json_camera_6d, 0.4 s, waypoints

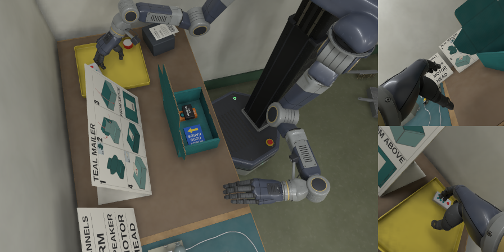R -320 -267 1175, -7 40 91, -85 46 -26, 65, tips 15 7 124, 24 87 125, 7 87 125, -10 41 66, -21 39 60. L 161 212 928, -69 32 65, 72 27 63, 96, tips 15 12 123, 21 -106 124, 4 -106 125, -13 -107 122, -28 -104 102. Base. Camera 1058, 6 -43 -90
{"right": {"position": [-0.320, -0.267, 1.175], "rotation": [0.524, 0.793, -0.311, -0.849, 0.458, -0.262], "gripper": 0.065, "thumb": [0.015, 0.007, 0.124], "index": [0.024, 0.087, 0.125], "middle": [0.007, 0.087, 0.125], "ring": [-0.010, 0.041, 0.066], "little": [-0.021, 0.039, 0.060]}, "left": {"position": [0.161, 0.212, 0.928], "rotation": [-0.025, -0.907, 0.420, 0.722, 0.274, 0.635], "gripper": 0.096, "thumb": [0.015, 0.012, 0.123], "index": [0.021, -0.106, 0.124], "middle": [0.004, -0.106, 0.125], "ring": [-0.013, -0.107, 0.122], "little": [-0.028, -0.104, 0.102]}, "base": [0.000, 0.000, 0.000]}

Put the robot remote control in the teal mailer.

{"right": {"position": [-0.406, -0.261, 1.176], "rotation": [0.563, 0.761, -0.322, -0.824, 0.490, -0.283], "gripper": 0.066, "thumb": [0.015, 0.007, 0.124], "index": [0.024, 0.087, 0.125], "middle": [0.007, 0.087, 0.125], "ring": [-0.010, 0.041, 0.066], "little": [-0.021, 0.039, 0.060]}, "left": {"position": [0.161, 0.212, 0.928], "rotation": [-0.025, -0.907, 0.420, 0.723, 0.274, 0.634], "gripper": 0.096, "thumb": [0.015, 0.012, 0.123], "index": [0.021, -0.106, 0.124], "middle": [0.004, -0.106, 0.125], "ring": [-0.013, -0.107, 0.122], "little": [-0.028, -0.104, 0.102]}, "base": [0.000, 0.000, 0.000]}
